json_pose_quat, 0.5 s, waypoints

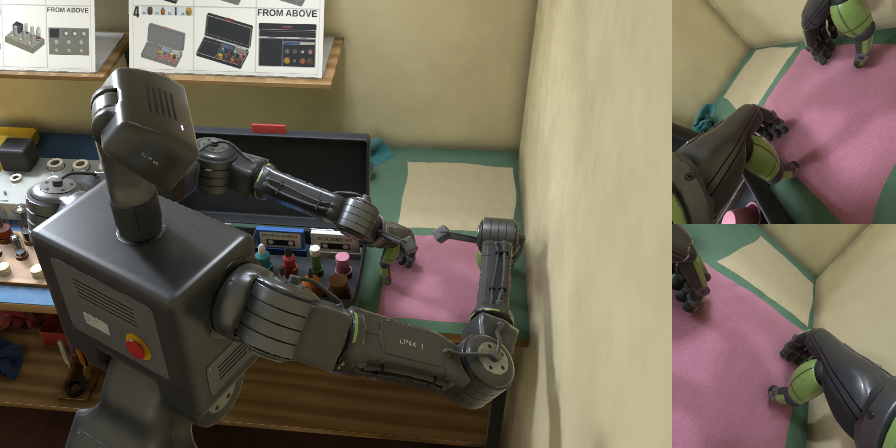R 591 -293 835, 1 0 -100, 94 33 1, 50, tips 15 14 124, 21 79 125, 4 79 125, -12 80 122, -28 82 109. L 515 -130 835, 0 -1 -100, -100 8 0, 49, tips 14 -15 124, 21 -78 125, 4 -78 125, -13 -80 122, -28 -82 109. Base. Camera -541 -741 1953, 63 45 -63, 56 -83 -4
{"right": {"position": [0.591, -0.293, 0.835], "rotation": [0.002, 0.577, 0.817, 0.003], "gripper": 0.050, "thumb": [0.015, 0.014, 0.124], "index": [0.021, 0.079, 0.125], "middle": [0.004, 0.079, 0.125], "ring": [-0.012, 0.080, 0.122], "little": [-0.028, 0.082, 0.109]}, "left": {"position": [0.515, -0.130, 0.835], "rotation": [0.002, 0.678, -0.735, 0.003], "gripper": 0.049, "thumb": [0.014, -0.015, 0.124], "index": [0.021, -0.078, 0.125], "middle": [0.004, -0.078, 0.125], "ring": [-0.013, -0.080, 0.122], "little": [-0.028, -0.082, 0.109]}, "base": [0.000, 0.000, 0.000]}

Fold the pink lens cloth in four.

{"right": {"position": [0.591, -0.293, 0.831], "gripper": 0.043, "thumb": [0.016, 0.022, 0.123], "index": [0.021, 0.075, 0.125], "middle": [0.004, 0.077, 0.125], "ring": [-0.012, 0.073, 0.122], "little": [-0.028, 0.076, 0.109]}, "left": {"position": [0.515, -0.129, 0.831], "rotation": [0.004, 0.678, -0.735, -0.001], "gripper": 0.044, "thumb": [0.016, -0.022, 0.123], "index": [0.020, -0.076, 0.125], "ring": [-0.013, -0.074, 0.122], "little": [-0.028, -0.077, 0.109]}}
